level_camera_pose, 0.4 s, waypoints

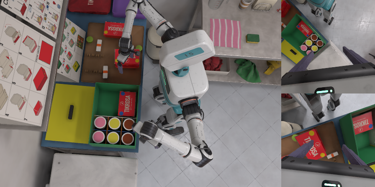R -52 1645 706, 1 100 -9, -51 -7 -86, 126. L 63 1341 170, 0 100 0, 79 0 -61, 128. Base. Camera 1836, 3 96 29, 100 -3 0
R487911426501600491449493414126 L516835292500600500579500439128 B500500500

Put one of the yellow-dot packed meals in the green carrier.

R488915449500599486495486401126
